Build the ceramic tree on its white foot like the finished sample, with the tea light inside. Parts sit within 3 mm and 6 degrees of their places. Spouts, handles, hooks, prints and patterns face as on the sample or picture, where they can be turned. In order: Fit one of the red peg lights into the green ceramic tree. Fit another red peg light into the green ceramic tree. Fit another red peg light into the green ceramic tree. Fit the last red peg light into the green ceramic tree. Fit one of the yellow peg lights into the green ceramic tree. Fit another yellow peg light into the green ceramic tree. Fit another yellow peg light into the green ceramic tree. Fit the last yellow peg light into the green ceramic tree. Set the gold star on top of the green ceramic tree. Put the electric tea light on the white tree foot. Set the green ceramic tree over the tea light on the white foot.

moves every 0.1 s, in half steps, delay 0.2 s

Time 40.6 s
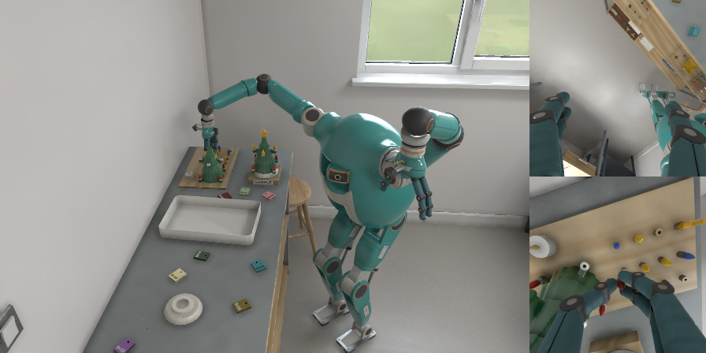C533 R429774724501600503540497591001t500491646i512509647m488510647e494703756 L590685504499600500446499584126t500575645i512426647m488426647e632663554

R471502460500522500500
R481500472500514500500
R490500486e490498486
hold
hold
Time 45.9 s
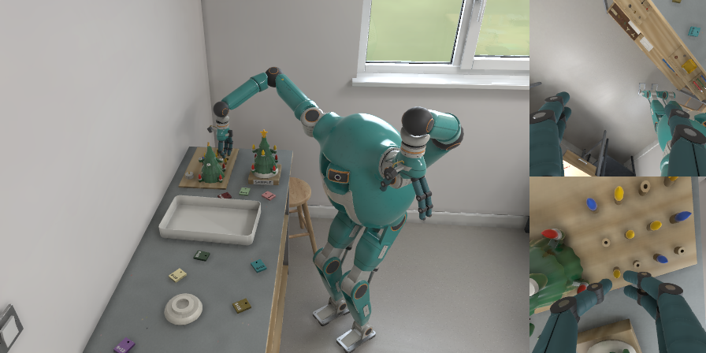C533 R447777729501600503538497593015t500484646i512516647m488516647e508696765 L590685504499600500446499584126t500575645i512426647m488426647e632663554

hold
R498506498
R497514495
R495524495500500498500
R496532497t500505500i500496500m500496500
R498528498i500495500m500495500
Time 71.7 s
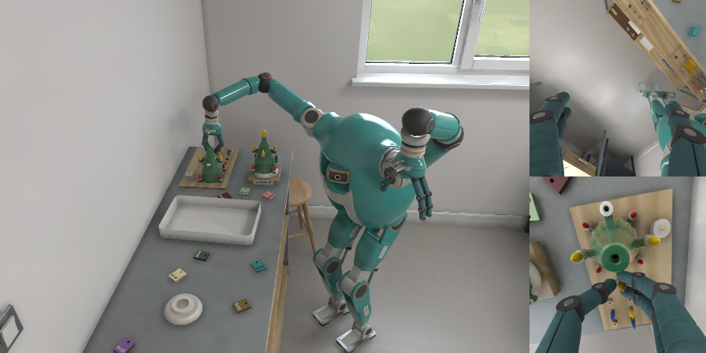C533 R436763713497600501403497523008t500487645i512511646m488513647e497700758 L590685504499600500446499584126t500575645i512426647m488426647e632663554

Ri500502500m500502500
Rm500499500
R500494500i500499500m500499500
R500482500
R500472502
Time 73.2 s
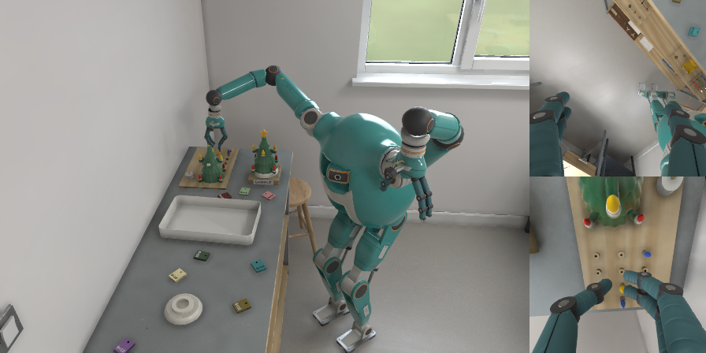C533 R437771741496600500400496508015t500483646i512516647m488515646e508693764 L590685504499600500446499584126t500575645i512426647m488426647e632663554

R497526538
R498514520
hold
R500500500
hold
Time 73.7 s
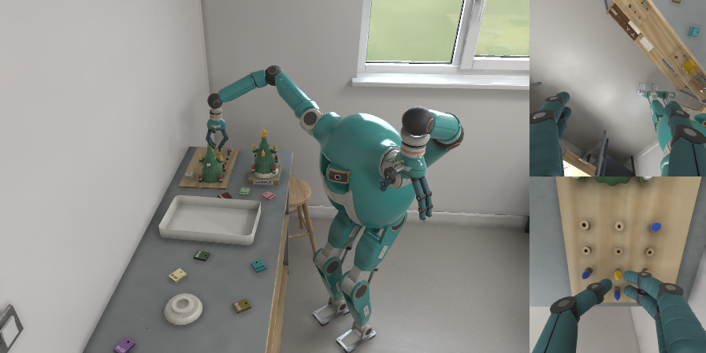C533 R436777750496600500400496504015t500483646i512516647m488515646e508694764 L590685504499600500446499584126t500575645i512426647m488426647e632663554

hold
R500506500
R502514500
R504526501
R502532498t500504500i500496500m500496500
R502528498t500505500i500495500m500495500
R500518500t500505500i500495500
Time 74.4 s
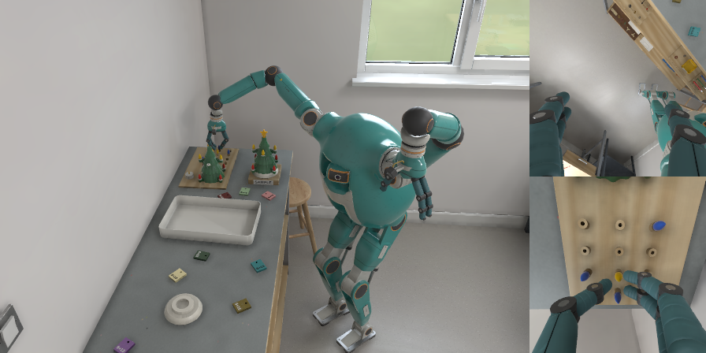C533 R436781750496600500400496504015t500484646i512516647m488515646e507695763 L590685504499600500446499584126t500575645i512426647m488426647e632663554

R500508502t500505500i500495500m500495500
Rt500505500i500495500m500495500
R500502500t500503500i500495500m500495500
Rt500500499i500494500m500500499
Rt500504498i500498499m500497499
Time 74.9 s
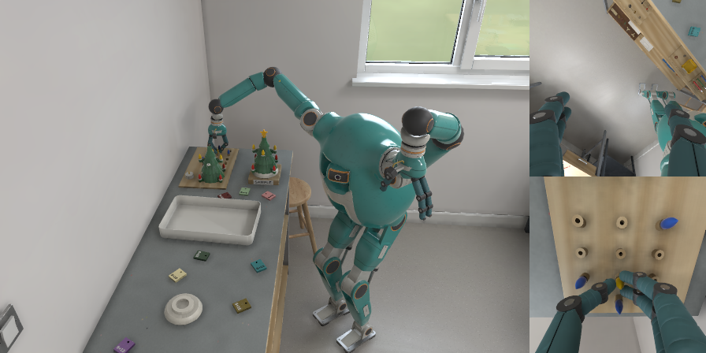C533 R436784750496600500400496504003t500490646i512509647m488510647e506695763 L590685504499600500446499584126t500575645i512426647m488426647e632663554

hold
Rt500505498m500497499
Rt500504499
R500498500
R500488500
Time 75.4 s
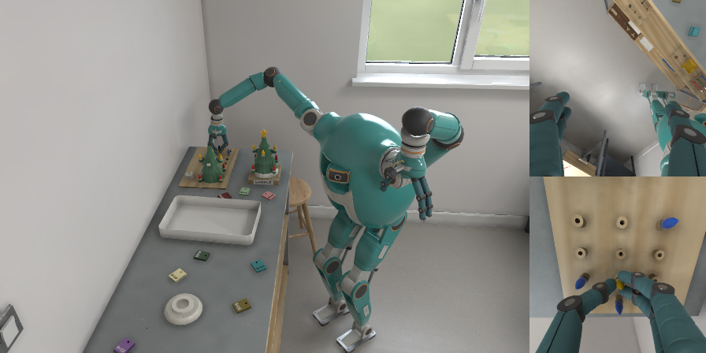C533 R436785750496600500400496504001t500490645i512509647m488509647e506696763 L590685504499600500446499584126t500575645i512426647m488426647e632663554

R498476498500498500500
R494462489
R488450475
R478446457500498500500
R464444440500496500500
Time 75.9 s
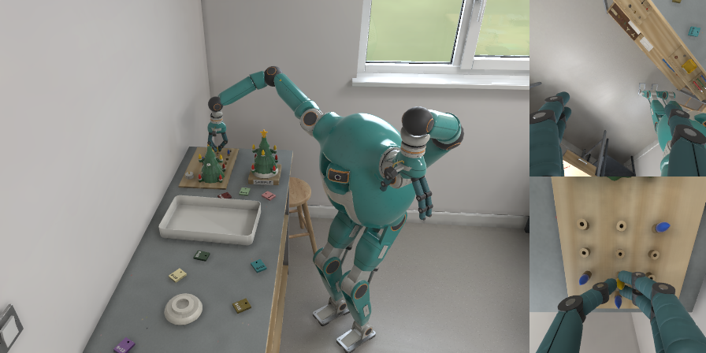C533 R436778748496600500400496503001t500491646i512509647m488509647e507694763 L590685504499600500446499584126t500575645i512426647m488426647e632663554

R458446429500496498500
R455450424500496498500
R456456422500494500500
R458458421500494500500
R463460418500496500500e446522451
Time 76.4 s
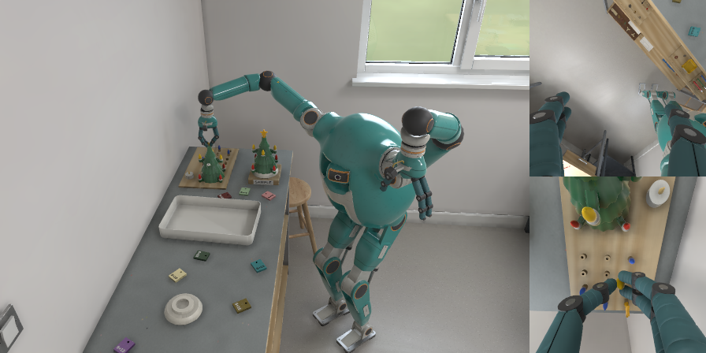C533 R427765733497600500400497500001t500491646i512509647m488509647e498700759 L590685504499600500446499584126t500575645i512426647m488426647e632663554

R469462415500496500500i500497499e451516448
R482462409500494502500
R501470409500494500500
R522476413500494500500
R543486423
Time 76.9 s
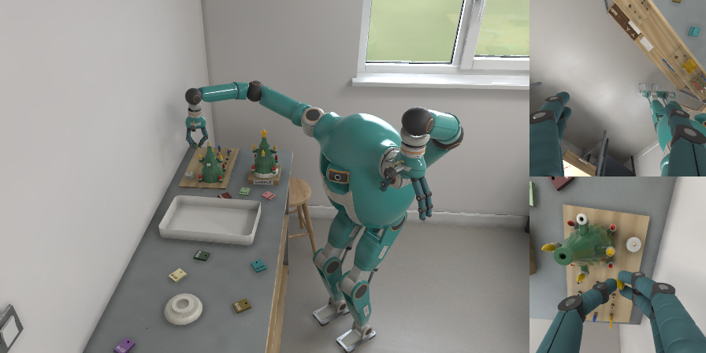C533 R418753707497600499400497494001t500491646i512509647m488509647e483707744 L590685504499600500446499584126t500575645i512426647m488426647e632663554

R556500439500496500500
R555516457
R537522476500498500500
R520522490
R507514497
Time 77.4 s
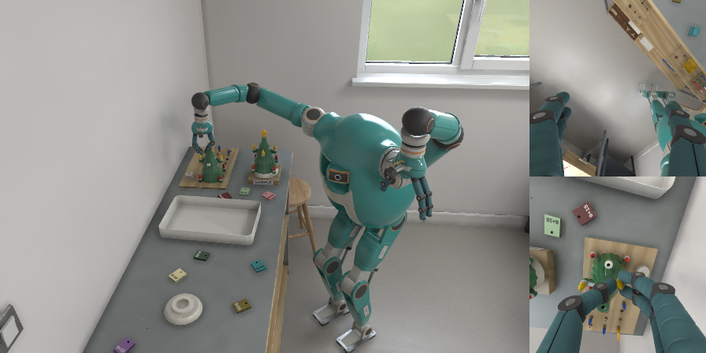C533 R430752690496600500401496490001t500491646i512509647m488509647e483707744 L590685504499600500446499584126t500575645i512426647m488426647e632663554

hold
hold
hold
R500504500
R502508500
R502510500
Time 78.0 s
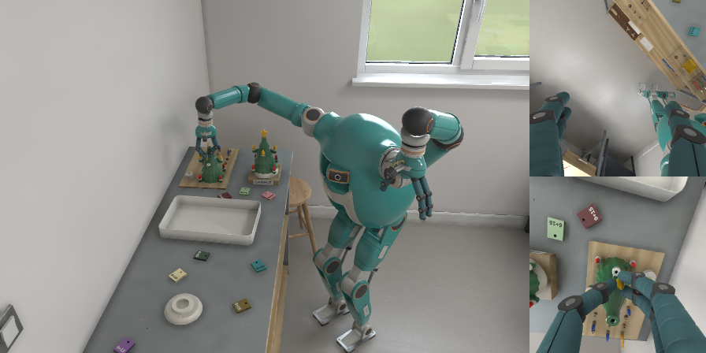C533 R432755689497600500401497490001t500491646i512509647m488509647e483707745 L590685504499600500446499584126t500575645i512426647m488426647e632663554

R502510500
R502510500
R502508500
R504510501
R504510501
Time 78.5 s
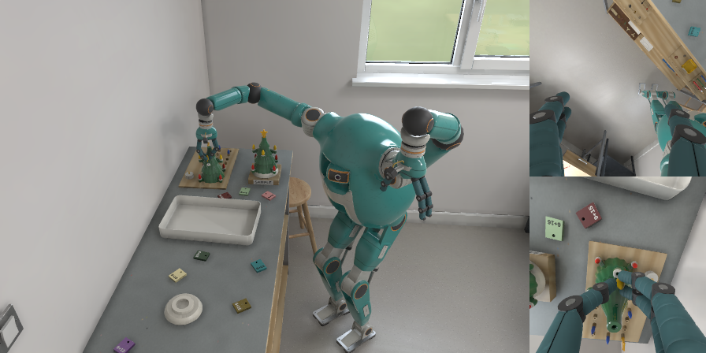C533 R432758689497600500401497490001t500491646i512509647m488509647e484707746 L590685504499600500446499584126t500575645i512426647m488426647e632663554

R502510500
R500510500
R500510502
R500510500
R500510500
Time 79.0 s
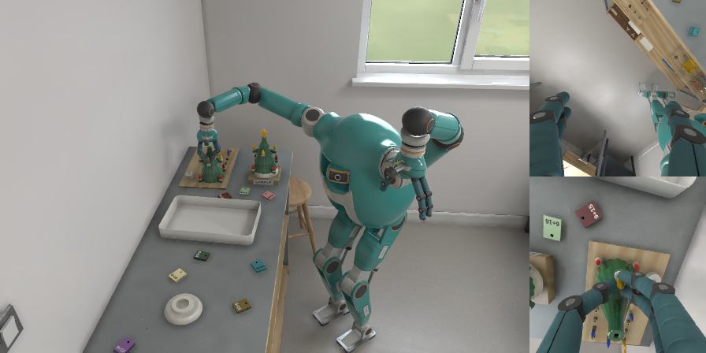C533 R433760690497600500401497490001t500491646i512509647m488509647e484708746 L590685504499600500446499584126t500575645i512426647m488426647e632663554

R500512500
R500510500
R500508500
hold
R500502500
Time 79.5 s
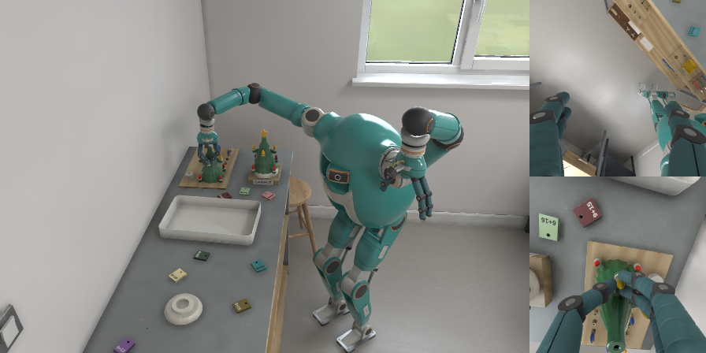C533 R433763690497600500401497490001t500491646i512509647m488509647e484708746 L590685504499600500446499584126t500575645i512426647m488426647e632663554

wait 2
Rt500502499i500499499m500498499
Rt500500501i500500501m500500501
Rt500498500i500502500m500502500
Rt500497500i500503500m500503500
Rt500496499i500504499m500504499
Rt500494500i500507500m500506500
Ri500505500m500504500
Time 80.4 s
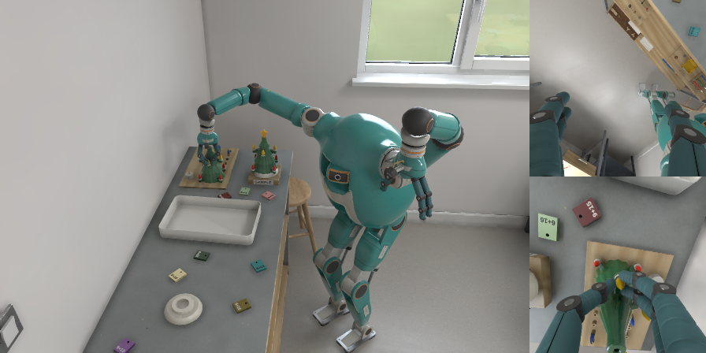C533 R433763690497600500401497490007t500488646i512511647m488512647e484708746 L590685504499600500446499584126t500575645i512426647m488426647e632663554

Rt500497500i500503500
hold
hold
R500492500
R500480500
R500462502
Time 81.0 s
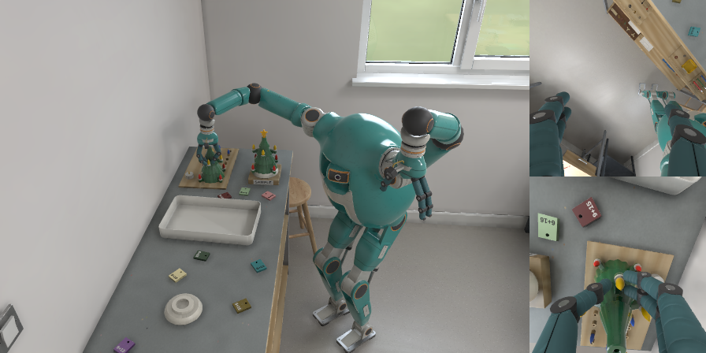C533 R433763690497600500401497490016t500483646i512516647m488516647e484708746 L590685504499600500446499584126t500575645i512426647m488426647e632663554

R501442504500502500500
R501430518500504500500
R499430538500504500500
R496448562500504500500
R494476584500506500500
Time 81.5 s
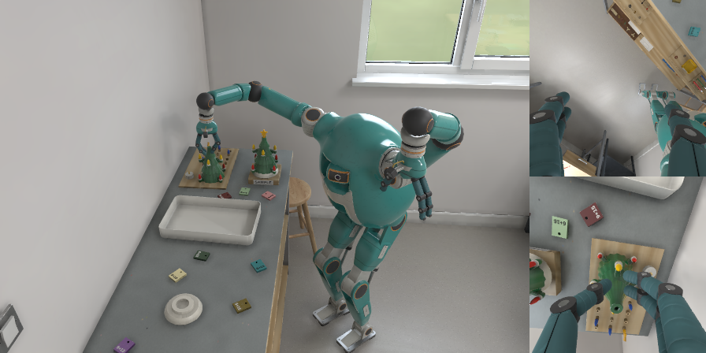C533 R433747694496600500400496492016t500483646i512516647m488516647e485705747 L590685504499600500446499584126t500575645i512426647m488426647e632663554

R494502599500508500500
R491524604500508500500
R489540602500508500500
R488550597500508500500
R489554593500510500500
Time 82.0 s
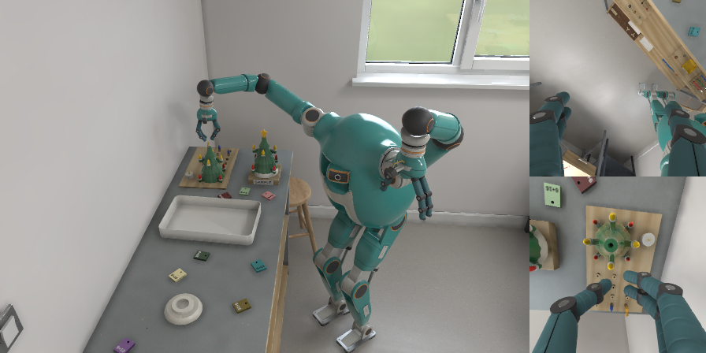C533 R430749720497600500400497499016t500483646i512516647m488516647e497700758 L590685504499600500446499584126t500575645i512426647m488426647e632663554

R487556593500510500500
R485558593500508500500
R485558593500506500500
R483554590502506500500
R482546584502506500500
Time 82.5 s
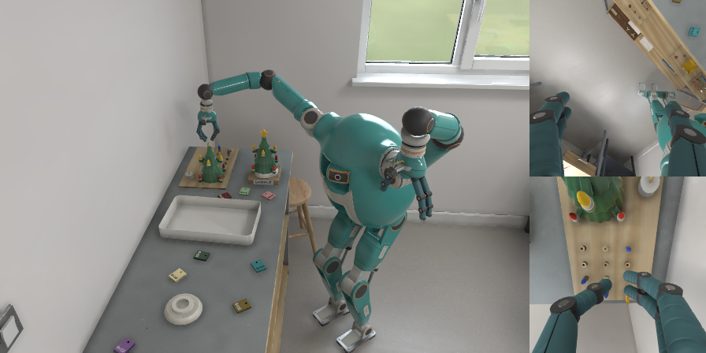C533 R426765746497600499400497507016t500483646i512516647m488516647e501698761 L590685504499600500446499584126t500575645i512426647m488426647e632663554

R485538568500504502500
R490526545500504502500
R496514524
hold
hold
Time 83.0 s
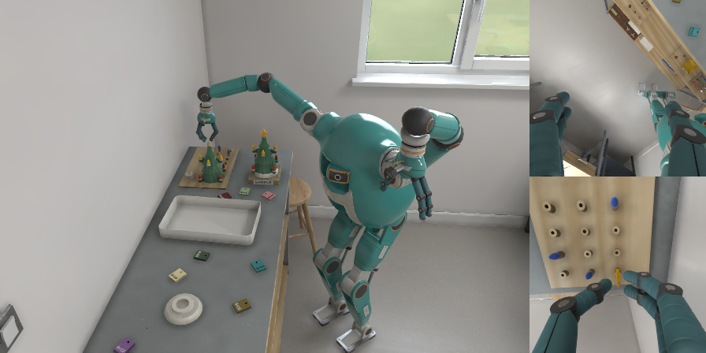C533 R423774762497600500401497511016t500483646i512516647m488516647e499701760 L590685504499600500446499584126t500575645i512426647m488426647e632663554

R500500500
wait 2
R500506498
R498514498
R498526500
R498532500502500498500t500505500i500496500m500495500
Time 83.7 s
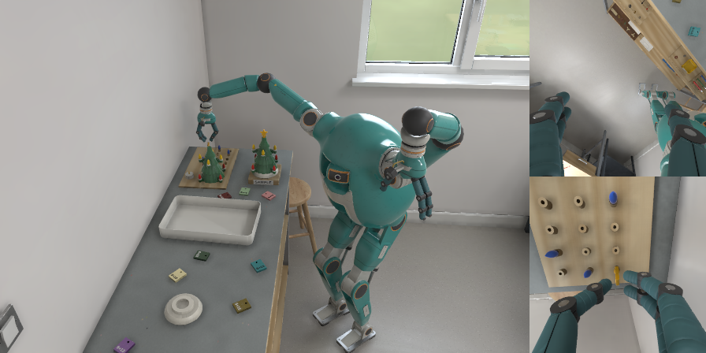C533 R423775762496600500401496511016t500483646i512516647m488516647e499702760 L590685504499600500446499584126t500575645i512426647m488426647e632663554

R500526500t500506500i500495500m500494500
R500516500i500495500
R500508500t500506500i500495500m500494500
Rt500506500i500495500m500494500
Rt500501500i500497500m500497500
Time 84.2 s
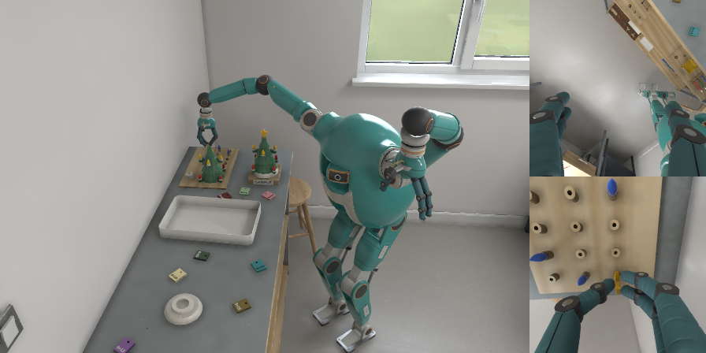C533 R423781762497600501401497511006t500488646i512512647m488511647e497704760 L590685504499600500446499584126t500575645i512426647m488426647e632663554

Rt500504498i500497499m500497498
R500502500
Ri500498498
hold
hold
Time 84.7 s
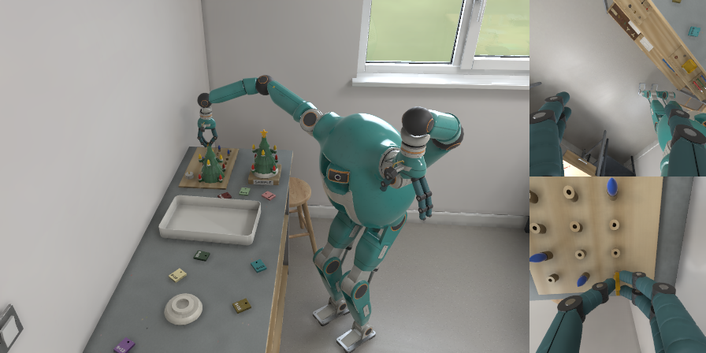C533 R423781762497600501401497511003t500490646i512510647m488509647e497704760 L590685504499600500446499584126t500575645i512426647m488426647e632663554

R500488500
R500472498500496500500
R503452486500486502500
R505442472500474500500
R505444460500466500500
